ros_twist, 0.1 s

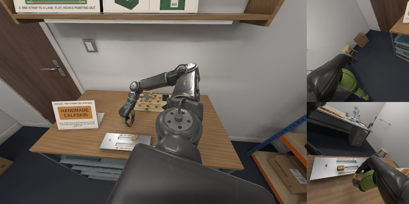R 309 -377 84, -14 22 -97, 36 92 15, 6, tips 15 31 124, 16 59 126, 7 45 62, -10 43 56, -22 42 51. L 350 351 385, 0 0 -100, -100 0 0, 96, tips 15 12 123, 21 -106 124, 4 -106 125, -13 -107 122, -28 -104 102. Base. Head -70 42. Camera 49 -79 598, 25 -69 -67, -94 -34 0

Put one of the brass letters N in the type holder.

right_twist: {linear: {x: -0.036, y: 0.124, z: -0.009}, angular: {x: 0.05, y: -0.05, z: 1.28}}
right_gripper: {position: 0.000}
right_thumb: {thumb_x: 0.000, thumb_y: 0.000, thumb_z: 0.000}
right_index: {index_x: 0.000, index_y: 0.000, index_z: 0.000}
right_middle: {middle_x: 0.000, middle_y: 0.000, middle_z: 0.000}
right_ring: {ring_x: 0.000, ring_y: 0.000, ring_z: 0.000}
right_little: {little_x: 0.000, little_y: 0.000, little_z: 0.000}
left_twist: {linear: {x: 0.000, y: 0.000, z: 0.000}, angular: {x: 0.00, y: 0.00, z: 0.00}}
left_gripper: {position: 0.096}
left_thumb: {thumb_x: 0.000, thumb_y: 0.000, thumb_z: 0.000}
left_index: {index_x: 0.000, index_y: 0.000, index_z: 0.000}
left_middle: {middle_x: 0.000, middle_y: 0.000, middle_z: 0.000}
left_ring: {ring_x: 0.000, ring_y: 0.000, ring_z: 0.000}
left_little: {little_x: 0.000, little_y: 0.000, little_z: 0.000}
cmd_vel: {linear: {x: 0.000, y: 0.000}, angular: {z: 0.00}}
head: {pan: 0.00, tilt: 0.00}
